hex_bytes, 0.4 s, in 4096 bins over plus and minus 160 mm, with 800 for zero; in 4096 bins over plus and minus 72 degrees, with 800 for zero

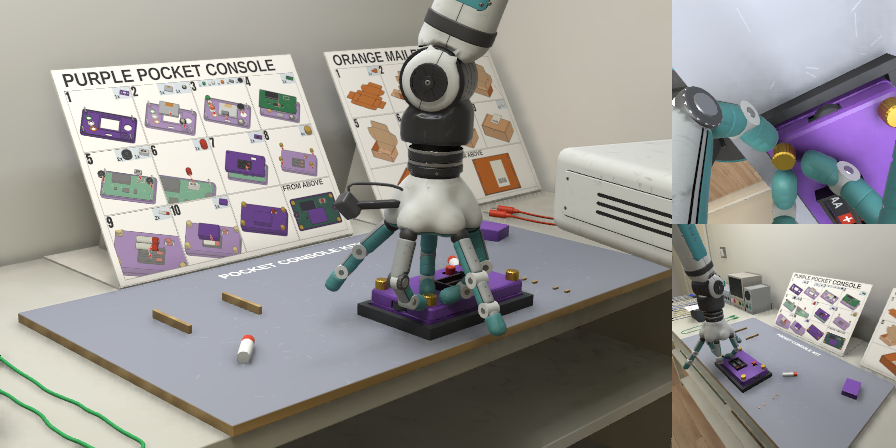R 112 379 1128, 0 100 0, 62 0 78, 24, tips 0 -21 132, 108 -35 133, 13 15 133, -12 17 132, -107 -34 135. Base. Camera 424, 1 25 97, 100 -2 0

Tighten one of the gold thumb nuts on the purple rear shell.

8037FC7DF800800800DAA8008008008137F88018008008008008008007BC7E87B2800800800
